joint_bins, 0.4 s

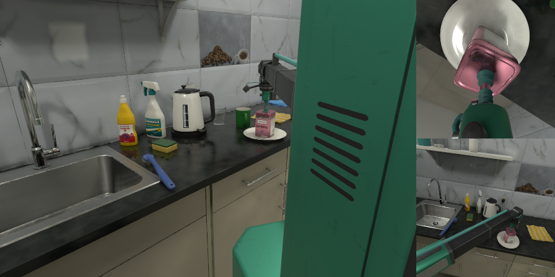R joints 14 94 203 174 0 -95 82, 879 -201 123, 0 0 -100, 99 -10 0, 40. Torso joints 610. Camera -191 320 405, 92 -21 -33, -23 -97 -3

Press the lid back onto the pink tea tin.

128 126 128 128 128 130 128 255 128
